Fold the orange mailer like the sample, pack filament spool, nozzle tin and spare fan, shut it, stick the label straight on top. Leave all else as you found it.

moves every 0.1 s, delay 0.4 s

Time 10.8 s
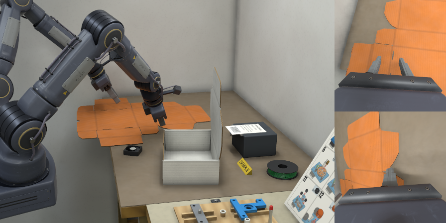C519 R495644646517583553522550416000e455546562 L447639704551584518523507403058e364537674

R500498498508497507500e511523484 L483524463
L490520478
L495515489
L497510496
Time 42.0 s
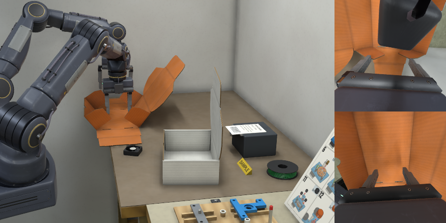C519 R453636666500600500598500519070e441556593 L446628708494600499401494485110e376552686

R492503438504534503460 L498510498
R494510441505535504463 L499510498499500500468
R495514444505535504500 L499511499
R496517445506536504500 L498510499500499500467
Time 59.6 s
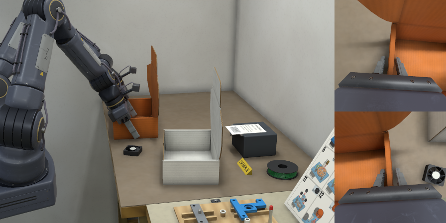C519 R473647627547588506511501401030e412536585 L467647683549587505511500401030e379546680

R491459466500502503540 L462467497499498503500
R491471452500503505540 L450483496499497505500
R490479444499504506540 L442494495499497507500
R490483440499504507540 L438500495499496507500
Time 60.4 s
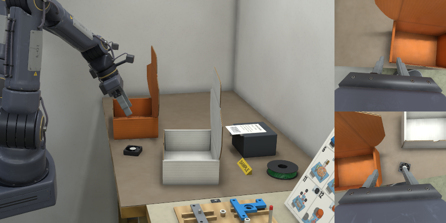C519 R467619608544590504507501400071e410522549 L446624682543590506515500401035e353533669

R490485444499504507500 L467501497499498504500
R492488455499503506500 L483501499499499503500
R494491468499502504500 L494500500
R497495483
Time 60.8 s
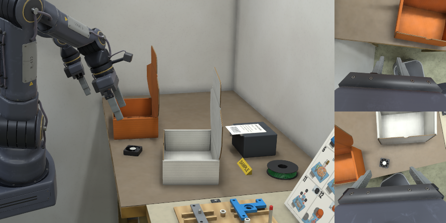C519 R463612583534594501501501400110e413525517 L420624680534594507521500402035e338527654

R499498495
hold
L499500500
hold
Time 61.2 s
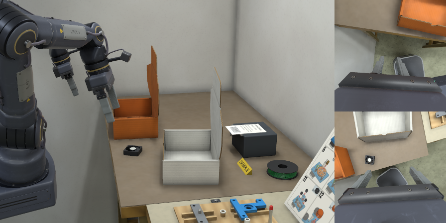C519 R460606564526596500497501400110e415536493 L411625679530595507522500402035e335526648

R499496500e502497499 L499496500e500496499
R499489500e502490499 L500489500e500489499
R500481499e501483499 L500481500e500482499
R500476499e500480499 L499476499e499479498
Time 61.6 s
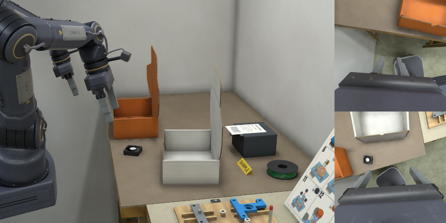C519 R460606563526597499497500400110e415537492 L411625679530595507522500402035e335526648

R499474500e500479499 L499474499e498478497
R499475500e500479500 L499475500e499478498
R499478500e500479500 L499478500e500479500
R499480500e500479500 L500480500e500479501
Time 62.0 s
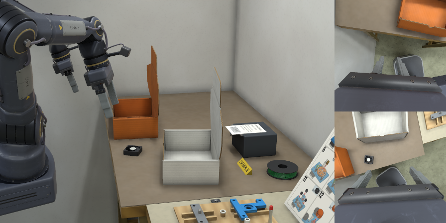C519 R460601563526597499497500400110e415533491 L412620679530595507522500402035e335521647

R499480500e500479500 L500480500e500480501
R500480499e500479500 L499480500e500480500
R500479499e500479500 L499479499e500479500
R499480500e500479500 L499481499e500479500
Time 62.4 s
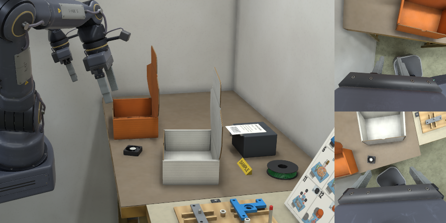C519 R460591563526597499497500400110e416524491 L411609679530595507522500403035e334512646

R499483500e500478501 L500483500e501480503
R499490500e500483501 L499490500e502484504
hold
hold
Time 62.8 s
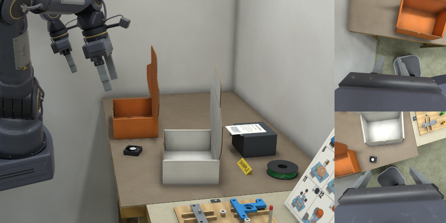C519 R460582563526597499497500400110e416515491 L411601679530595507522500403035e334503647

hold
hold
hold
B502497505
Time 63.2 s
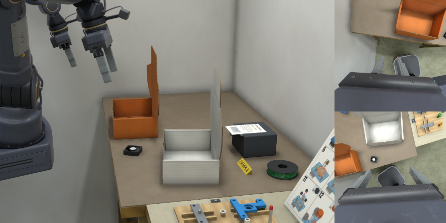C519 R460578563526597499497500400110e416509492 L411596679530595507522500402035e335497648

B509490517
B518480535
B527471550
B533464561
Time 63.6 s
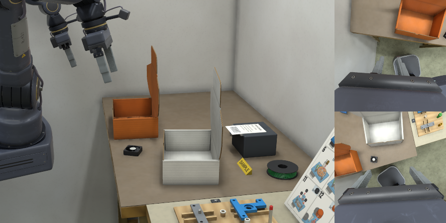C519 R460578563526597499497500400110e416509492 L411596679530595507522500403035e335497648

B534463563
B533465561
B528471552
B521477540
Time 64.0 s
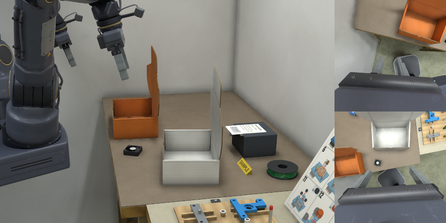C519 R473578570526597502508500400110e433509494 L411596680529595510533500406035e338497642

B511488522
hold
hold
hold
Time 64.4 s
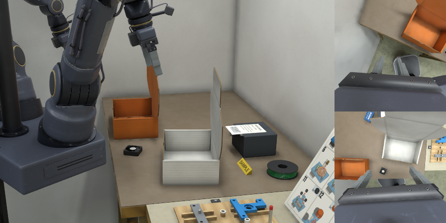C519 R491578584525597507525500403110e465509502 L412596682527595515549500413035e346497631

hold
hold
hold
hold
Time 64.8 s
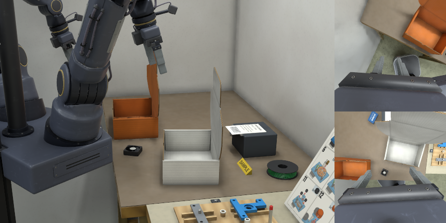C519 R492578586525597507527500404110e472509504 L410596682527595515551500414035e348497628

R501498498
R512494493500498500500
R525488487500495500500
R541481480500492500500
R552478476500490500500e506516482
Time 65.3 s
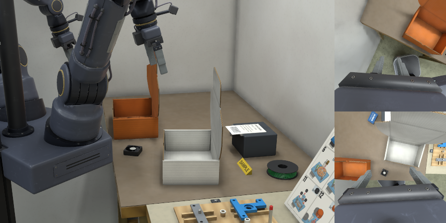C519 R493578586525597507527500404110e472509504 L411596682527595515551500414035e348497629

R559479475500489500500e507513487
R560483476500489499500e507508495
R562486477500489499500e509504501
R562490479499489499500e515503507
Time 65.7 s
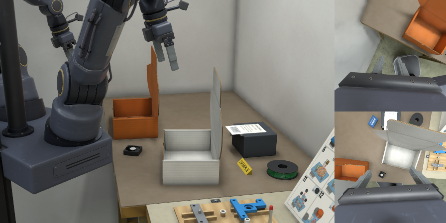C519 R503573581524597509534500406110e472512499 L411596682527595515551500414035e348497629

R562494481499489499500e522505510
R564499482500489499500e531513509
R562511484500489499500e538523506
R558524486500489499500
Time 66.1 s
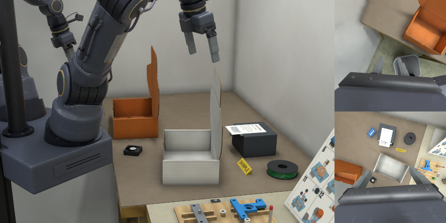C519 R528566571522597513549501413110e476517496 L411596682527595515551500414035e348497629

R549538488500489499500
R541548490500489499500
R531556492500489499500
R524561494500489499500
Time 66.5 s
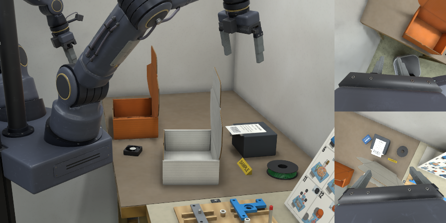C519 R555567563519597516562501422110e489523500 L411596682527595515551500414035e348497629

R518562495500489499500
R514564496500489499500
R510563496500489499500
R507563497500489499500
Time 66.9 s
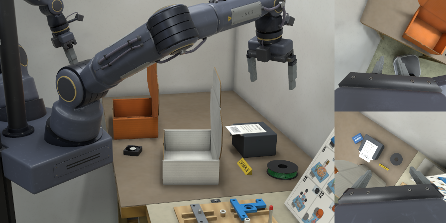C519 R573586559516597519574501433110e502538500 L411596682527595515551500414035e348497629

R505558498500490499500
R503548498500492499500
R502535498500494500500
R500525499500496500500
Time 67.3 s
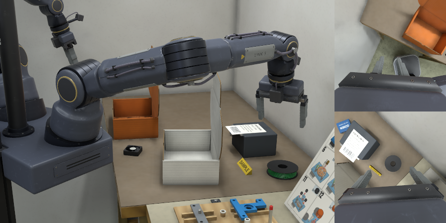C519 R580614557513597521584500446110e509554498 L411596682527595515551500414035e348497629

R500513500
hold
hold
R498498500
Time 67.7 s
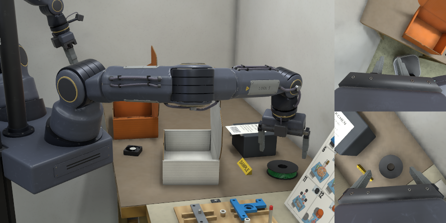C519 R583635556511597523590500457110e512567498 L411596682526595515551500414035e348497629

R498499500
R499504500
R500510501
R500516501
R500518500
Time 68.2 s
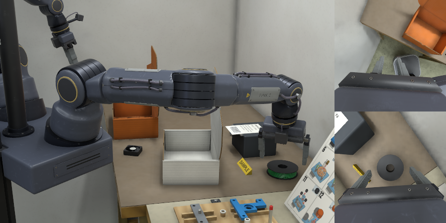C519 R583639556511597523591500458110e513569498 L411596682526595515551500414035e348497629

R499516499
R499511500
R499505500
R499501500
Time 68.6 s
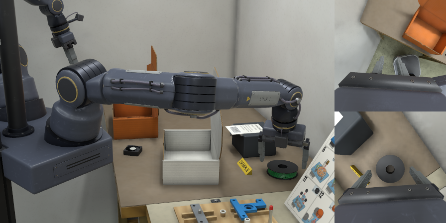C519 R583643556511597523591500458110e513571499 L411596682526595515551500414035e348497629

hold
R499499500500500500477
hold
hold
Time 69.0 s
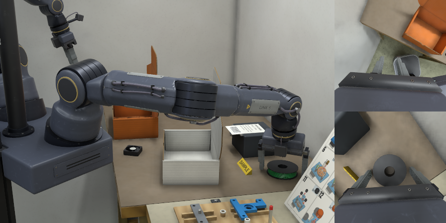C519 R583649556511597523591500458110e514575499 L411596682526595515551500414035e348497629

hold
hold
hold
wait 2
R498495500
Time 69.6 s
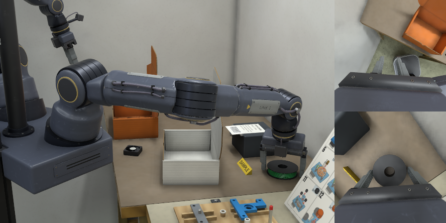C519 R583649556510597523591500458092e514575499 L411596682526595515551500414035e348497629

R498490500
R498480500
R496469499
R496469499
R497483500
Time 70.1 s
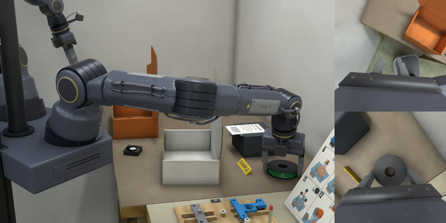C519 R583648556510597523591500458088e514574499 L411596682526595515551500414035e348497629

hold
hold
hold
hold
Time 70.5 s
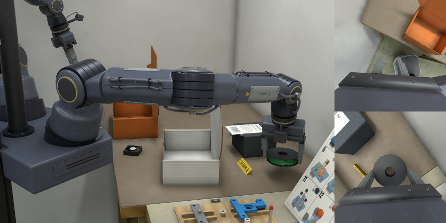C519 R582638556511597523591500458088e513568498 L411596682527595515551500414035e348497629

hold
R498498500
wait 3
R497483500500501500496
R496467501500503500500
R494451502500506499500
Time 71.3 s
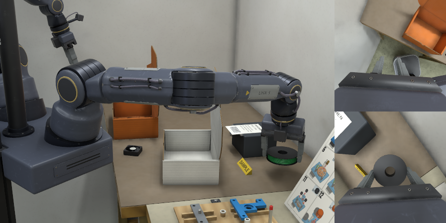C519 R582637556510597523591500458088e512568498 L411596682526595515551500414035e348497629

R492440503500508500500
R489435503500508500500e490467500
R487435504500508500500e488467501
R483437505500507500500
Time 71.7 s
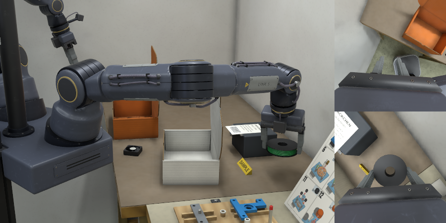C519 R581629556511597523590500456088e512564497 L411596682526595515551500414035e348497629

R479437507500507500500
R473439508501508500500
R467443508501508500500
R460450510500508500500
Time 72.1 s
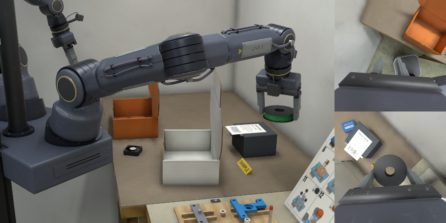C519 R577602558514597521584500445088e507550497 L411596682526595515551500414035e348497629

R454457512500508500500
R448466514500508501500e467470499
R442473515500508501500e465474497
R439484516500508500500e467481495
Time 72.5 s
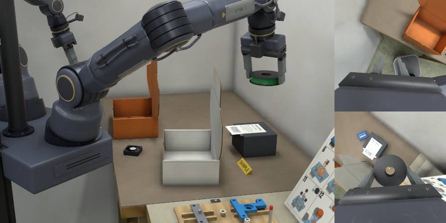C519 R565577561517596520577500436088e498534498 L411596682526595515551500414035e348497629

R438493517500507500500e473489492
R438500518501507501500e481496492
R439505519501508501500e487498494
R440510521500508500500e492497499
